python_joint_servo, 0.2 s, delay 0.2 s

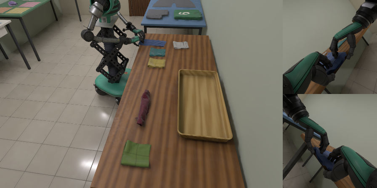R joints -30 32 -24 117 -46 4 56, 313 -58 783, 48 39 -79, 62 49 62, 37, tips 15 20 125, 21 72 126, 4 72 126, -13 71 122, -28 73 109. L joints -18 38 -41 118 -59 -13 73, 312 20 782, 46 -35 -82, -65 50 -57, 22, tips 15 -30 124, 21 -66 125, 4 -68 125, -12 -64 122, -28 -66 109. Torso joints 301. Base. Camera 607 -1836 1680, -13 74 -66, 99 14 -3
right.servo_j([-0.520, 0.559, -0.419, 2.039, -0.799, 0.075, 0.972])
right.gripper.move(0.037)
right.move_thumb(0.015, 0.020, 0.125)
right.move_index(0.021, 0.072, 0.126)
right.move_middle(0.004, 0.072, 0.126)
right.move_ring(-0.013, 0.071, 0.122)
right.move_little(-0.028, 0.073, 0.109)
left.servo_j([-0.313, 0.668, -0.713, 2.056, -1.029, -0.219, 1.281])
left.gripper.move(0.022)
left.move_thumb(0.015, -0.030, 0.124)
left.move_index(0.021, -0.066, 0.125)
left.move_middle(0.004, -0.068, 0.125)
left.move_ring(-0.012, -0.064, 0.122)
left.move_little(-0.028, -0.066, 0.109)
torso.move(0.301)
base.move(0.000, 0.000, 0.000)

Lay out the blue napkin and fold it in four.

right.servo_j([-0.505, 0.602, -0.463, 2.067, -0.794, 0.007, 0.984])
right.gripper.move(0.022)
right.move_thumb(0.015, 0.028, 0.125)
right.move_index(0.021, 0.065, 0.126)
right.move_middle(0.004, 0.064, 0.126)
right.move_ring(-0.013, 0.064, 0.122)
right.move_little(-0.028, 0.066, 0.109)
left.servo_j([-0.302, 0.687, -0.734, 2.070, -1.000, -0.244, 1.268])
left.gripper.move(0.001)
left.move_thumb(0.016, -0.044, 0.120)
left.move_index(0.021, -0.057, 0.123)
left.move_middle(0.004, -0.061, 0.124)
left.move_ring(-0.012, -0.061, 0.122)
left.move_little(-0.028, -0.063, 0.109)
